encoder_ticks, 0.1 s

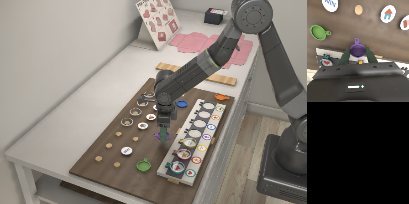R joints -16 42 92 0 46 1, 538 74 70, 0 0 -100, 27 -96 0, 49. Torso joints 447. Base. Camera 223 1006 886, 30 -77 -56, -93 -37 2
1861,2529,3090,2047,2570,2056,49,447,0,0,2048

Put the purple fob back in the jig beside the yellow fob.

1893,2488,3171,2046,2532,2092,43,447,0,0,2048
